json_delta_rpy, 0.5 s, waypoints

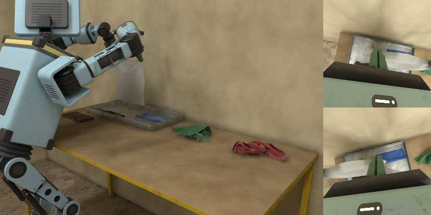R 655 -101 1173, 58 -1 -82, -1 -100 0, 3. L 657 86 1174, 57 -2 -82, -2 -100 1, 2. Base. Camera -668 -1411 1366, 73 63 -26, 65 -76 1

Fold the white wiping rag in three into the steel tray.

{"right": {"position": {"x": -0.4, "y": -1.1, "z": -0.2}, "rotation": {"roll": -0.1, "pitch": 0.0, "yaw": -0.2}, "grip": 0.05}, "left": {"position": {"x": -0.5, "y": 0.7, "z": -0.2}, "rotation": {"roll": 0.2, "pitch": 0.0, "yaw": 0.1}, "grip": 0.00}, "base": {"forward": 1.0, "left": 23.0, "turn_left": 0.0}}
